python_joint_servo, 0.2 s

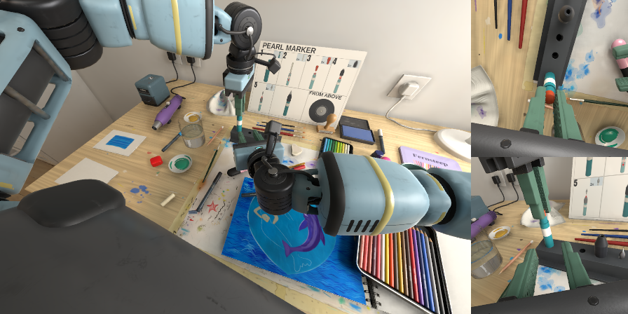R joints 124 7 -106 110 3 -66 -82, 539 147 101, 78 57 -25, 59 -81 2, 32. L joints 150 30 -116 79 -67 80 138, 616 209 120, 2 -1 -100, -99 -11 -2, 12. Torso joints 264. Base. Head 26 51. Camera 223 33 410, 57 28 -77, 44 -90 0
right.servo_j([2.171, 0.125, -1.851, 1.923, 0.049, -1.148, -1.423])
right.gripper.move(0.032)
left.servo_j([2.615, 0.524, -2.031, 1.374, -1.172, 1.403, 2.415])
left.gripper.move(0.012)
torso.move(0.264)
base.move(0.000, 0.000, 0.000)
head.move(0.455, 0.885)

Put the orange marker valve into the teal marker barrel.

right.servo_j([2.171, 0.124, -1.851, 1.916, 0.051, -1.142, -1.424])
left.servo_j([2.587, 0.522, -2.042, 1.371, -1.182, 1.383, 2.412])
left.gripper.move(0.000)
head.move(0.453, 0.884)
